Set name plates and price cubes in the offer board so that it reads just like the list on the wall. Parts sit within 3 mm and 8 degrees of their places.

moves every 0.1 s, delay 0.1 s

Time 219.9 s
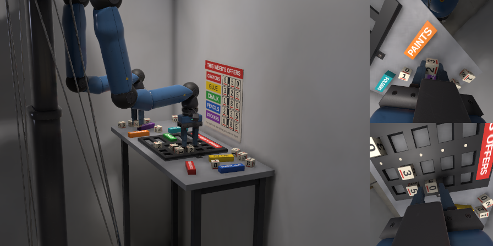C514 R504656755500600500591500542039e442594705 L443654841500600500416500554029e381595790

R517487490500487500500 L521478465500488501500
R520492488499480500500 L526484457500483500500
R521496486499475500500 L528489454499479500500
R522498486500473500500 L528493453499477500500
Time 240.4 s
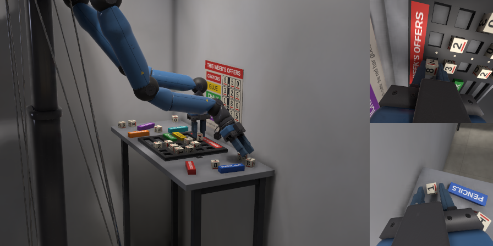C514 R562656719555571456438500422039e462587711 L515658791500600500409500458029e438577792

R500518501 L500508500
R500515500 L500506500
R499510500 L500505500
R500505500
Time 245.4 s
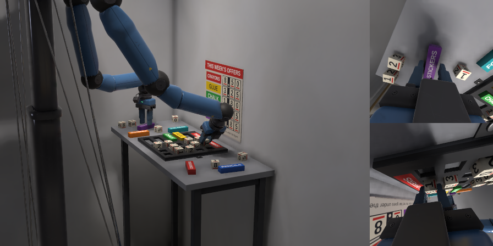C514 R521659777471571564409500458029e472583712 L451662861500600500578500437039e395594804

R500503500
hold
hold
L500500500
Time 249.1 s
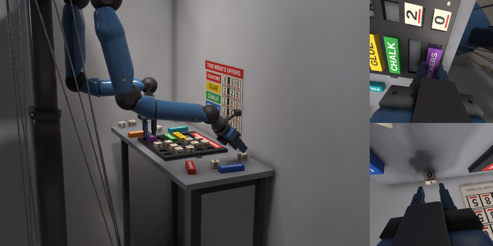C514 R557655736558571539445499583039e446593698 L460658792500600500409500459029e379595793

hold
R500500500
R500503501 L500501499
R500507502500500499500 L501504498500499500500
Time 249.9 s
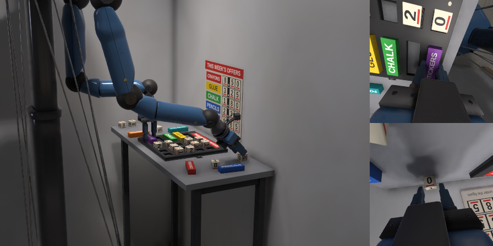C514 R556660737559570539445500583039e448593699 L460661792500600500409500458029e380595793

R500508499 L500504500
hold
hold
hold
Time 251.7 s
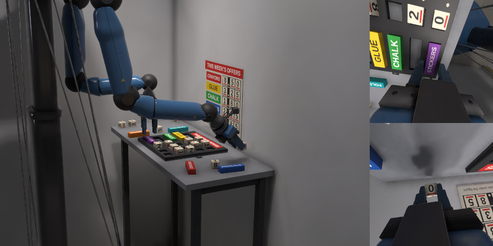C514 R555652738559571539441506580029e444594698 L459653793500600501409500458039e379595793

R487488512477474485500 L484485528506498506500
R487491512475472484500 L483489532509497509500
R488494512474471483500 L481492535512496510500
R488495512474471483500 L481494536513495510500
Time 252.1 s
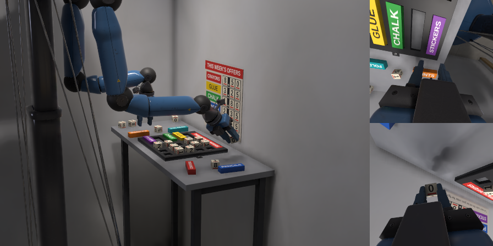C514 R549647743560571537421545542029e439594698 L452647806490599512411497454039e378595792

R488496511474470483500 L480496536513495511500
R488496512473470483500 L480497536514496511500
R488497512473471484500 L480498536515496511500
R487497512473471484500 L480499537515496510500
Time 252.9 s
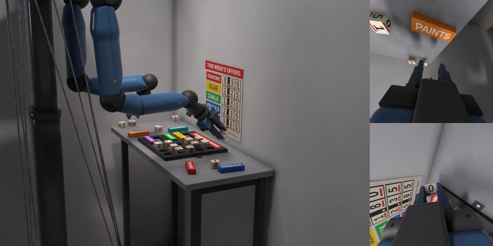C514 R538644754563571533467562429029e432595696 L435646838459579546420494440039e381595792

R486502514473471485500 L480504537515497509500
R485503514472471486500 L480506536515498509500
R485505515472471486500 L482507534514498508500
R485509515476474488500 L484509531511498506500
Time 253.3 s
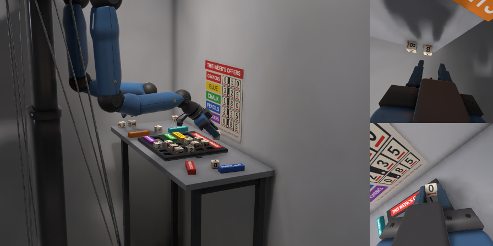C514 R532646761564571531516527405029e431595696 L427648854447561559424497435039e384595793

R485515513482480491500 L487510526508499504500
R489519510489488494500 L490511519505500503500
R495520504495495498500 L494512512
R499514501 L497509506
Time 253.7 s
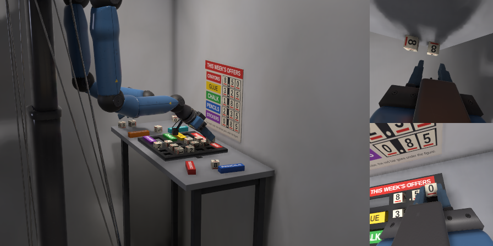C514 R527653766564570530542501409029e430595696 L422652864443551564425499434039e387595794

R500506500 L499504501
hold
R499500499
hold
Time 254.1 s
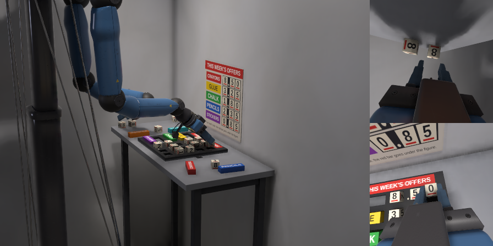C514 R527655766564571530542501409029e431595697 L421654865443551564425500434039e387595794

hold
R501503500 L500505501500501499500
R501506500500501499500 L499510501
R501508500 L499515500
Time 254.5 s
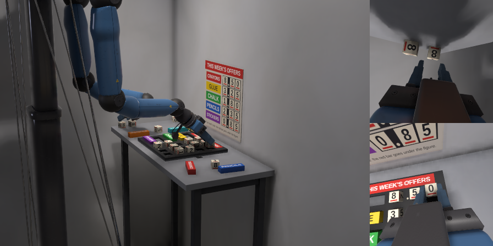C514 R527656766564571530542501409029e431595697 L421656865444552565424500435039e387595794

R500509500 L500518500
R500507500 L500516500
R500507500 L500511500
L500505500
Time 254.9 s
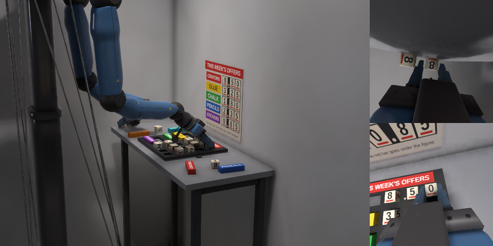C514 R527660766565570530541500409029e432595697 L421663865444552565424500435039e390595796

hold
hold
R500500500500500500510 L500500500501500500485
hold
hold
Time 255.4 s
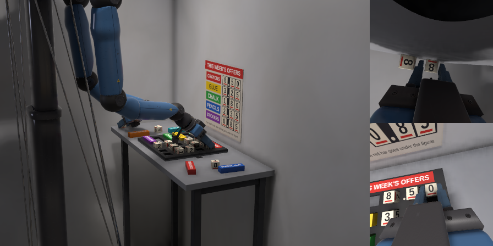C514 R527660766565570529541500409029e432595698 L421663865444551565424501434039e391595796

hold
hold
hold
R500499500 L500498500
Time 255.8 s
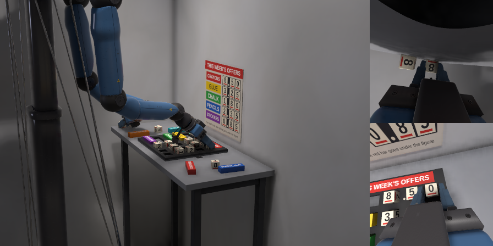C514 R527660766565570529541500409039e432595698 L421664865444551565424501434029e391595796

R500495500 L500492500
R499489500 L501485499
R499483500 L505479497
R500479498 L512476495
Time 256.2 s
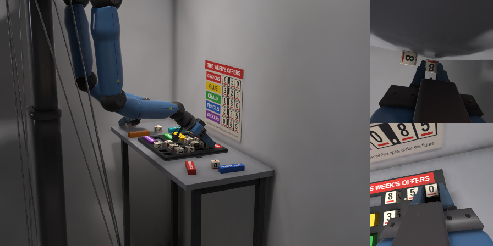C514 R527658766565570529541500409039e432595697 L421660865444551565424501435029e389595795

R500480488500501500500 L527480488
R501484476500503500500 L543487481
R501489466499506501500 L553491474499500501500
R501493460499508501500 L557492469497501501500
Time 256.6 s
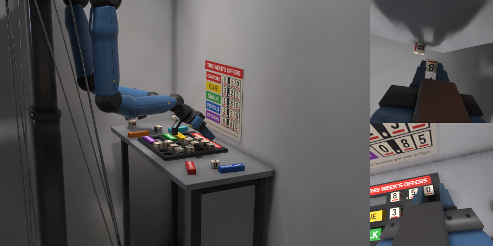C514 R527650760565570528539500408039e428595694 L432652860444551565424501435029e394594796

R501496455500510500500 L556494467492503503500
R500498452500511500500 L552495466486505506500
R500500452500511500500 L548496465481507508500
R500502453499511500500 L544497465477509508500
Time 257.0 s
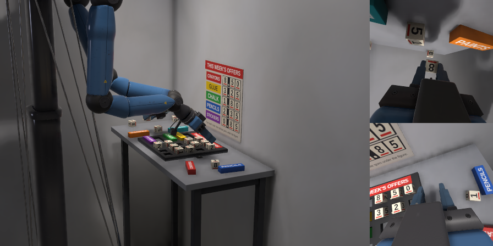C514 R527648741567571519526500404039e420594689 L456649845444555562422490439029e414590797

R500504455499511499500 L540497466474511508500
R500506458500510499500 L536497466472513509500
R500509464500507499500 L532498466471514509500
R500510472499505499500 L529498466470516508500
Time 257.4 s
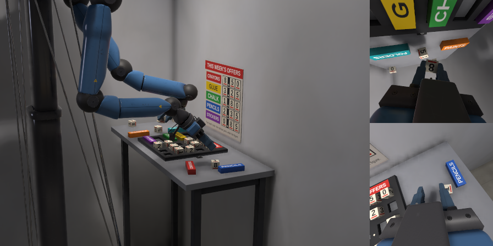C514 R526649721570571508511500401039e412593688 L474648829445568549417459462029e431582796

R500511481 L526498465469517506500
R500510490500501500500 L523499465469518505500
R500506496 L520499465468519504500
R500502499 L517499464468520502500
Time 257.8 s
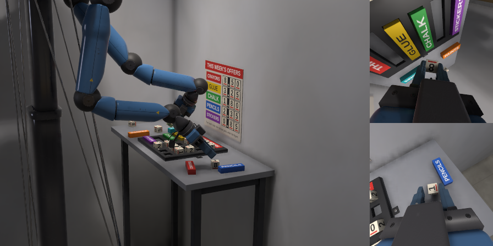C514 R526654713570571505506500400039e410593690 L485647814446579529419442507029e441575794

L513500463469520500500
L510500462469521499500
L506500461469521498500
L502501459470520497500
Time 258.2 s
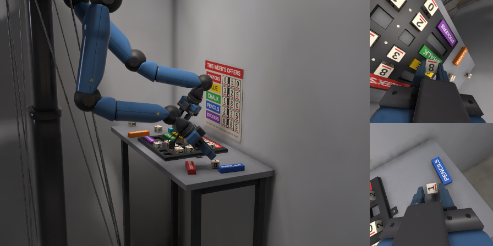C514 R526655712570571504506500400039e410593690 L491647797449586506431456557029e445572793

L496502456472519495500
L491503453475518494500
L483505449482513495500
L475507447489507497500
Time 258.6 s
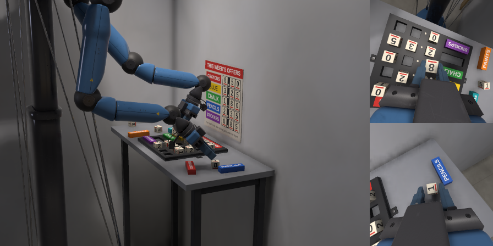C514 R526655712570571504506500400039e410593690 L490647778453587484452490587029e440575790

L471509453495503499500
L472511463
L481515479
L492518493
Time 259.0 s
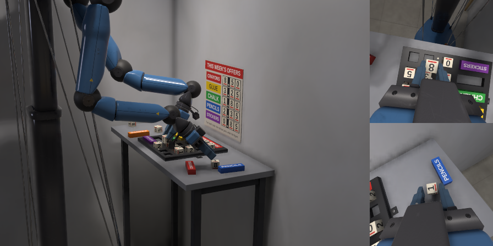C514 R526655712570571504506500400039e410593690 L478651758454586479458500591029e429583784

L499512499
hold
hold
hold
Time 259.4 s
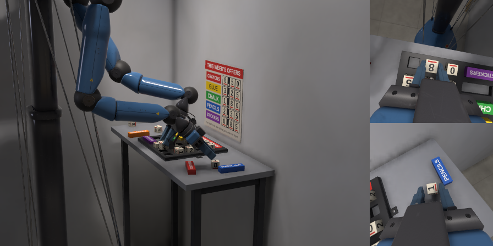C514 R526655712570571504506500400039e410593690 L477656756454586478458500591029e428583784

hold
hold
R500504500500501500500 L500503500
R500510500 L500507500
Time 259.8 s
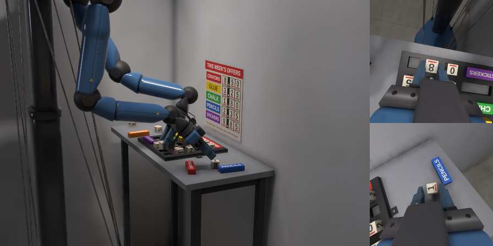C514 R526655712570571504506500400039e410593690 L476656756454586478458500591029e428583784

R500515500 L500509500
R500518500 L500508500
R500515500 L500507500
R500510500 L500506500
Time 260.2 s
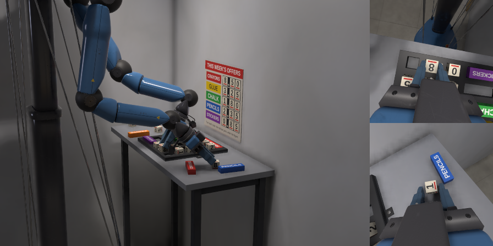C514 R526661712570571504505500400039e412593690 L476660756454586478458500591029e430582783

R499505500 L500503500
hold
hold
hold
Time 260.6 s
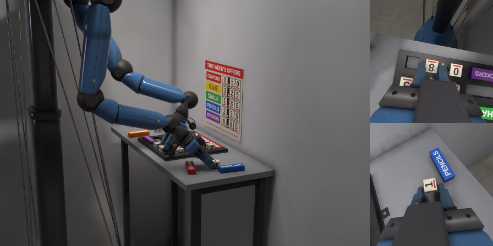C514 R526664712571571504505500400039e413593690 L477661756454586478458500591029e431582783

R500500500500500500485 L499500500500500500510
hold
hold
hold
hold
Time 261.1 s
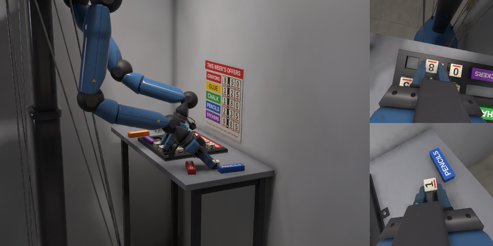C514 R526664712570571504505500400029e413593690 L476661756454586478458500591033e430582783

hold
R500497500 L500496500
R500492500 L500489500
R500486500 L500483503
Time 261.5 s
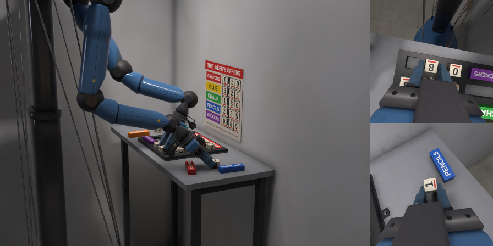C514 R526663712570571504505500400029e413593690 L476660756454586478458500591039e430582783

R499482500 L500480509
R497477502501500500500 L501482519503496500500
R492475506503501502500 L502490532506490499500
R487477509506503505500 L502495541509484498500
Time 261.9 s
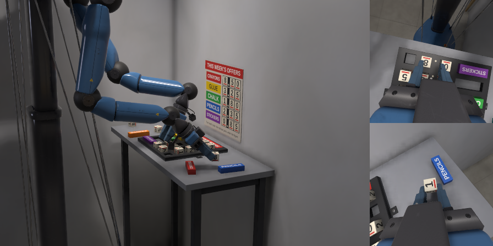C514 R525654713570571505505501400029e410593689 L477652762455587479454498589039e426584786

R483482512511505510500 L502497545512479498500
R480487514515507514500 L503498547514476498500
R479490515517509517500 L503499546514475497500
R479493515518510519500 L502500545513474496500
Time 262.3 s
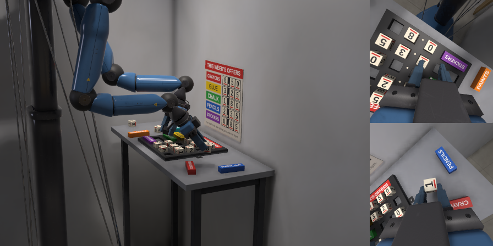C514 R517647718559580513495519402029e407592688 L478651782465592482427486567039e420587792

R479494515518511520500 L502499545512472496500
R479495515517511520500 L503499544511472496500
R480496515516512521500 L503500544511472495500
R480497514515512522500 L502500544510471494500
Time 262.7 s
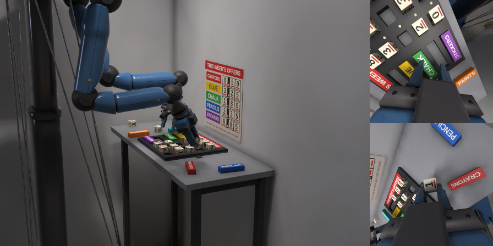C514 R508644725537589527470539413029e408592689 L480651802479597486406483528039e414590797

R480498514514512523500 L502500544509470494500
R480499514513512524500 L502500543507470494500
R481499514512511524500 L503499543506471494500
R481500514511511524500 L503500543505471493500
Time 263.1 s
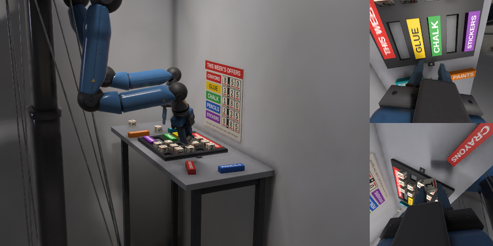C514 R499643732512590542441541430029e413594692 L481651821493599491402492481039e410591801

R481502514510511525500 L503500543505470493500
R480503514509511525500 L502500543503470492500
R480504514508511525500 L502500544502470492500
R479506514506510524500 L502501544501470492500
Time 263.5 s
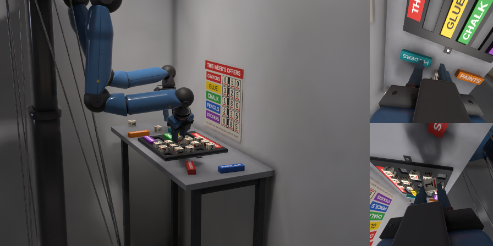C514 R491645738488582556418524447029e418594693 L483651841507600496420504440039e408591805

R480508514505508522500 L503501543500471491500
R483512512504505517500 L503501544499471490500
R486518509502503510500 L503501544498471490500
R491519505501502504500 L503501545497472490500
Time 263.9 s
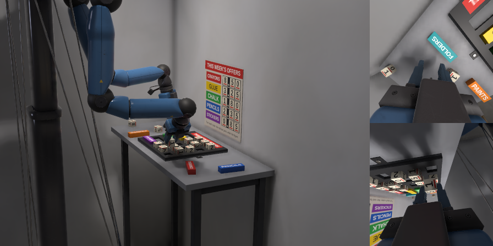C514 R483649744471572563410502457029e422595694 L484652860522598501456511411039e408590810

R496516502 L502501545496472490500
R499511500500500500500 L502502545495473490500
L503502546495474490500
L503503545495477490500
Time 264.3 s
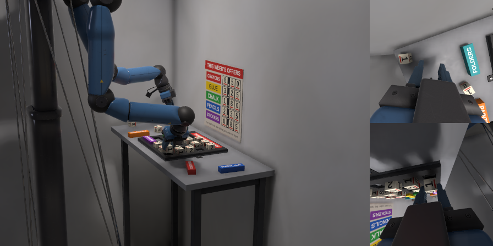C514 R481656745471571564409500459029e422595694 L486653880534594506498507400039e410587818

L502504540496482492500
L501504532497489495500
L501505523499495498500
L501505514500498499500
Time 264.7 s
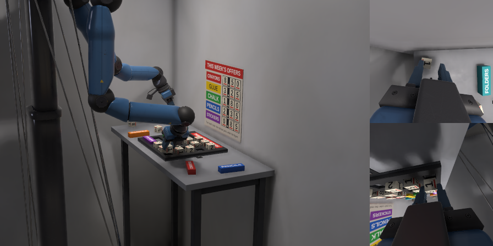C514 R481655745471571564409500459029e422595694 L487655896542590509522500402039e414582829

L500502506
hold
hold
hold
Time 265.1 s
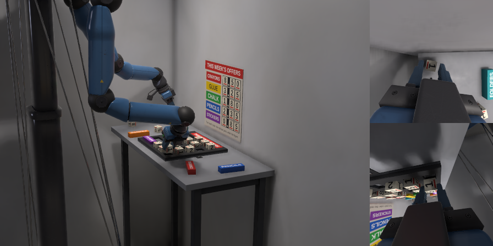C514 R481655745471571564409500459029e422595694 L487656899542590510523500403039e415579833

hold
R500503500 L500503499500501500500
R500506500 L500508499500502500500
R500508500501500500500 L500511499
R500508500 L499513500
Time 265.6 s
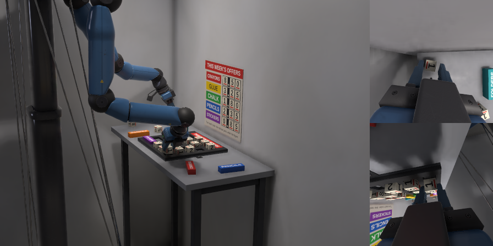C514 R481657745471571564409500459029e422595694 L487657899542590509521500402039e416579833

R500507499500500500500 L499512500
R500506500 L500508500
hold
hold
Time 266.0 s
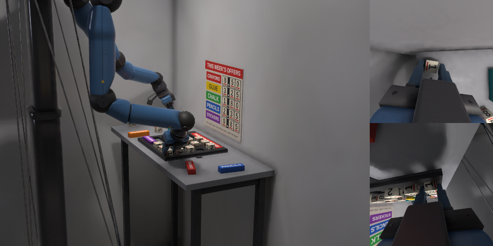C514 R481660745471570565409500458029e423595694 L487662899542590509521500402039e417577836

L500500500
hold
hold
R500501500500500500510 L500500500500500500485
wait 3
